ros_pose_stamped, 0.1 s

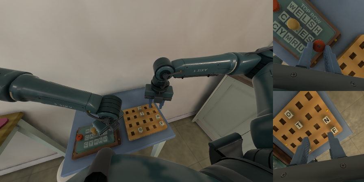R 366 -201 142, 7 -5 -100, -43 -90 1, 40. L 358 38 87, 30 19 -94, 51 -86 -1, 25. Base. Camera 110 -24 494, 72 -22 -65, -29 -96 0
right_pose: {position: {x: 0.3663, y: -0.2005, z: 0.1419}, orientation: {x: 0.975, y: -0.220, z: 0.038, w: 0.015}}
right_gripper: {position: 0.0399}
left_pose: {position: {x: 0.3584, y: 0.0385, z: 0.0875}, orientation: {x: -0.949, y: -0.260, z: -0.172, w: 0.051}}
left_gripper: {position: 0.0251}
base: {forward: 0.0000, left: 0.0000, turn_left: 0.000}

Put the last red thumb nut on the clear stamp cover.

right_pose: {position: {x: 0.3663, y: -0.2006, z: 0.1418}, orientation: {x: 0.975, y: -0.220, z: 0.038, w: 0.014}}
left_pose: {position: {x: 0.3559, y: 0.0371, z: 0.0755}, orientation: {x: -0.949, y: -0.260, z: -0.172, w: 0.051}}
left_gripper: {position: 0.0001}
base: {forward: -0.0001, left: 0.0000, turn_left: 0.000}
